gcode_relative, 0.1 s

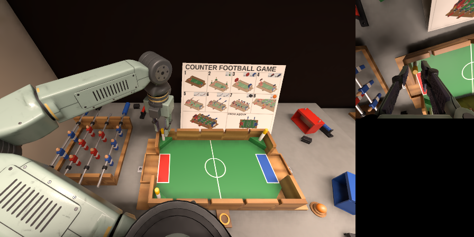R 602 59 114, 0 0 -100, -30 -95 0, 29. Base. Head 0 46. Camera 237 0 548, 69 0 -72, 0 -100 0

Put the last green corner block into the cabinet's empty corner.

G91 G1 X8.6 Y0.5 Z8.2 A0.0 B0.0 C-4.8 S29.5
